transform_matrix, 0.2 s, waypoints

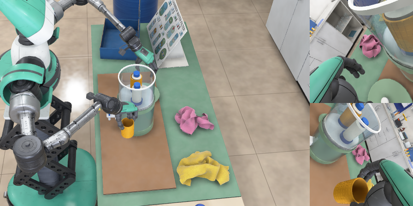R 403 -226 289, 15 -14 -98, 67 74 0, 48, tips 15 14 124, 24 78 125, 6 78 125, -10 43 57, -22 42 52. L 513 174 210, 1 5 -100, -88 48 2, 60, tips 15 -9 124, 24 -84 126, 6 -84 125, -9 -40 65, -22 -40 59. Base. Camera 347 -1291 1536, 11 68 -72, 99 -10 5
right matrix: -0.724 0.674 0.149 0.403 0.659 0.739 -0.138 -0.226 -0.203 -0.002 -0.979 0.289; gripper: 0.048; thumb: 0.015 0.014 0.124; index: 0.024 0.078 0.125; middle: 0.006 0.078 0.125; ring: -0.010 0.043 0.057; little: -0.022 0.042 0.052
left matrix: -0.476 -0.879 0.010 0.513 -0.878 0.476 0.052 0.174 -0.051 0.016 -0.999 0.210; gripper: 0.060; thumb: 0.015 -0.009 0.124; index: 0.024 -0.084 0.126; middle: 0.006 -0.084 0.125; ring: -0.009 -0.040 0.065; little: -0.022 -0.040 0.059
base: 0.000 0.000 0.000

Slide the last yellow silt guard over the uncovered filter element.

right matrix: -0.632 0.764 0.130 0.417 0.750 0.645 -0.148 -0.187 -0.197 0.004 -0.980 0.339; gripper: 0.033; thumb: 0.015 0.021 0.123; index: 0.024 0.074 0.125; middle: 0.006 0.074 0.124; ring: -0.010 0.042 0.057; little: -0.022 0.042 0.051
left matrix: -0.483 -0.875 0.011 0.514 -0.874 0.483 0.046 0.184 -0.046 0.013 -0.999 0.150; ring: -0.010 -0.039 0.064
